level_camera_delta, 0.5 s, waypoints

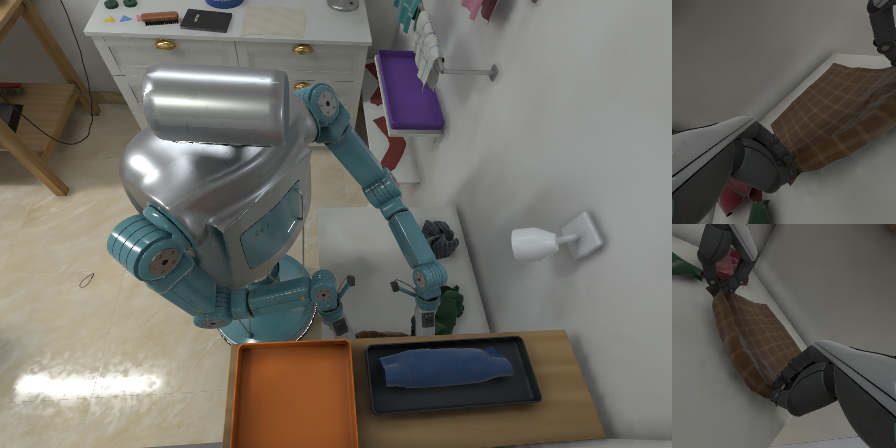R 96 1025 218, 2 100 -2, 45 -2 -89, 0, tips 16 41 123, 22 54 125, 4 52 124. L 308 1026 235, 1 100 -2, -12 2 99, 0, tips 15 -41 123, 20 -55 125, 5 -54 124. Base. Camera 1079, 7 86 51, 100 -8 0

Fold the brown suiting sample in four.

R500470521496490499500t501513495i499490496m500497499 L499470547496489500501t502489496i500510496m500503499
